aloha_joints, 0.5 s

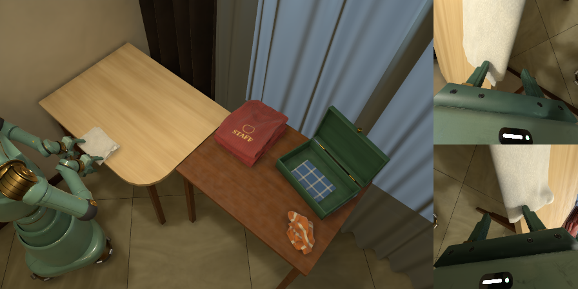R joints 27 28 -80 108 12 -93 23, 376 -85 -9, 66 0 -75, 75 -1 66, 69. L joints 22 24 -74 106 9 -92 16, 380 73 -9, 67 0 -75, -75 0 -67, 69. Torso joints 369. Base. Camera 92 -1134 1615, 41 34 -84, 66 -75 2
[0.389, 0.420, -1.292, 1.847, 0.157, -1.599, 0.283, 0.63, 0.473, 0.482, -1.404, 1.879, 0.209, -1.618, 0.395, 0.62, 0.369, 0.000, 0.000, 0.000]

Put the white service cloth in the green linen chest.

[0.403, 0.415, -1.352, 1.761, -0.129, -1.504, 0.395, 0.40, 0.492, 0.467, -1.477, 1.791, -0.064, -1.563, 0.516, 0.41, 0.369, 0.000, 0.000, 0.000]
